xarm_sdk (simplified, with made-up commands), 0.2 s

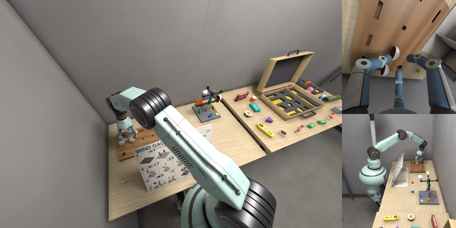R 452 349 100, -33 -3 -94, -94 -5 33, 40, tips 0 -28 146, 24 14 147, -24 14 146. Base. Camera 43 189 771, 60 -17 -78, -27 -96 0
arm.set_servo_cartesian([451.8, 349.2, 99.9, 160.6, -0.5, -87.0])
arm.set_gripper_position(239)
arm.move_thumb(0.0, -27.8, 146.3)
arm.move_index(24.0, 14.1, 146.8)
arm.move_middle(-24.3, 14.2, 146.1)
base.move(0.0, 0.0, 0.0)

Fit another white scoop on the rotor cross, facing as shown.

arm.set_servo_cartesian([451.9, 349.2, 99.4, 160.9, -0.2, -87.1])
arm.set_gripper_position(240)
arm.move_thumb(0.0, -27.7, 146.3)
arm.move_index(23.8, 14.1, 146.8)
arm.move_middle(-24.4, 14.3, 146.1)
base.move(-0.1, 0.0, 0.0)
